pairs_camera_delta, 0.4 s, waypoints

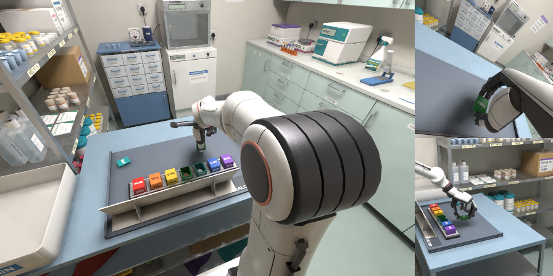R -30 28 841, 1 76 65, -7 -65 76, 47, tips 21 33 176, 33 102 178, 9 102 178, -15 60 80, -31 59 72. Base. Camera 632, 0 -77 -64

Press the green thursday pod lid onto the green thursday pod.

position x=-39 y=+46 z=-83 rotation rx=-1.1 ry=-8.2 rz=-6.6 grip=-14 thumb thumb_x=+1 thumb_y=+11 thumb_z=-2 index index_x=-1 index_y=-6 index_z=-1 middle middle_x=+0 middle_y=-5 middle_z=-1 ring ring_x=+0 ring_y=+0 ring_z=+0 little little_x=+1 little_y=-1 little_z=+0 | base forward=+0 left=+0 turn_left=+0.0
